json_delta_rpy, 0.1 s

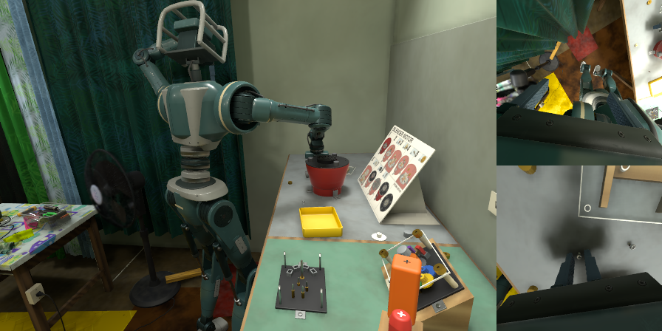R 545 -189 22, 0 1 -100, 57 -83 -1, 20. L 247 252 523, 0 0 -100, 0 -100 0, 110. Base. Camera -626 -987 541, 63 71 -30, 73 -68 -8

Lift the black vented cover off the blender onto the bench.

{}
